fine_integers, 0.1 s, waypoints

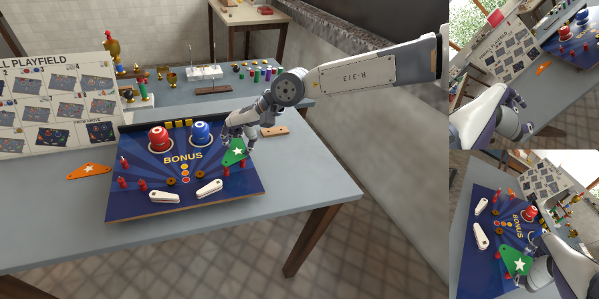R 553 -150 909, -4 2 -100, 61 79 -1, 26, tips 16 20 124, 16 76 125, 7 45 63, -10 43 57, -22 42 51. L 379 443 1007, 0 0 -100, -99 10 0, 18, tips 15 -24 124, 15 -70 125, 6 -44 74, -10 -40 66, -21 -39 59. Base. Head -13 44. Camera 131 -18 1329, 70 -16 -70, -22 -98 0
55303,-15045,90936,-10037,-29281,-126,2556,1609,2000,12418,1587,7611,12518,661,4501,6279,-1026,4320,5652,-2161,4182,5134,37942,44296,100722,-21035,23311,26,1832,1477,-2360,12417,1525,-6998,12547,625,-4385,7384,-954,-4001,6610,-2124,-3863,5924,0,0,0,-2210,7687

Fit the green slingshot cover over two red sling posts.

55320,-14998,89810,-10044,-29296,-138,1034,1674,3703,12015,1749,5831,12122,659,4503,6271,-1071,4275,5708,-2115,4176,5125,37917,44307,100661,-21035,23311,20,1794,1472,-2369,12417,1459,-6989,12547,616,-4399,7407,-960,-4000,6623,-2071,-3873,5857,3,30,-2,-2241,7683
